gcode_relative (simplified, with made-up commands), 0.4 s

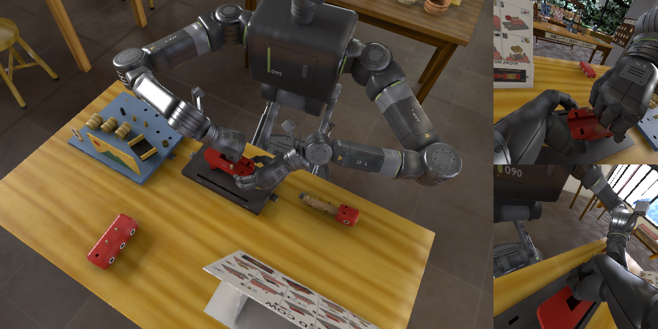R 398 -59 81, -11 -4 -99, -40 92 0, 0, tips 35 65 102, 21 42 64, 5 40 64, -10 38 59, -22 37 55. L 429 -5 68, -16 -77 -61, -99 14 7, 54, tips 13 -8 124, 23 -77 125, 6 -78 125, -10 -43 56, -22 -42 51. Base. Camera 916 205 900, -51 -21 -83, -40 91 1

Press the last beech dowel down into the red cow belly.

T1 G91 G1 X-0.1 Y-0.5 Z-12.1
T2 G91 G1 X0.0 Y0.0 Z0.0 A0.0 B0.0 C0.0 S40.0
